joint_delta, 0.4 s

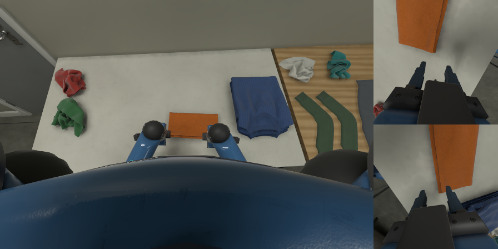R joints -29 -23 125 -6 -92 -61, 313 -116 926, 21 -1 -98, 98 -1 21, 50. L joints -27 -21 124 -5 -91 -65, 324 114 927, 21 0 -98, -98 2 -21, 50. Torso joints 800. Base. Head 0 69. Camera 86 -2 1700, 36 0 -93, 0 -100 0

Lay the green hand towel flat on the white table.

R496501500498499503500 L503498501501502497500 B492566504
